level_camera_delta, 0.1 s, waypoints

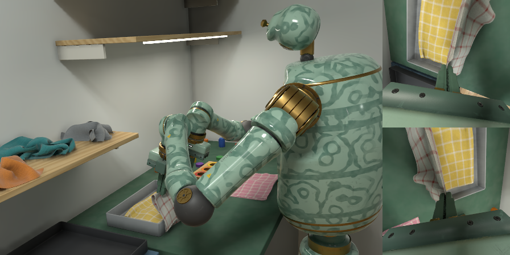R -40 457 1234, -26 96 13, -86 -29 42, 2. L -114 457 1083, -26 96 13, 86 29 -41, 2. Base. Camera 579, -1 24 97, 100 5 0

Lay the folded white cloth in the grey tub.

R476517510498500496498 L476517511498500496498 B500501500
